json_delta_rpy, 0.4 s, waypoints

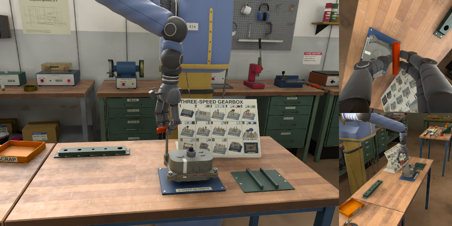R 749 -218 198, -3 -4 -100, -89 -45 5, 12, tips 0 -17 176, 15 17 178, -15 18 177. Base. Camera 1659 -272 552, -95 6 -31, 6 100 2

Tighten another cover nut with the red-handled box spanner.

{"arm": {"position": {"x": 0.4, "y": 0.2, "z": 0.1}, "rotation": {"roll": 0.1, "pitch": 0.0, "yaw": -45.8}, "grip": 0.00, "thumb": {"thumb_x": 0.0, "thumb_y": 24.8, "thumb_z": -11.7}, "index": {"index_x": 0.0, "index_y": -15.9, "index_z": -6.3}, "middle": {"middle_x": 0.0, "middle_y": -23.9, "middle_z": -10.8}}, "base": {"forward": 0.0, "left": 0.1, "turn_left": 0.0}}
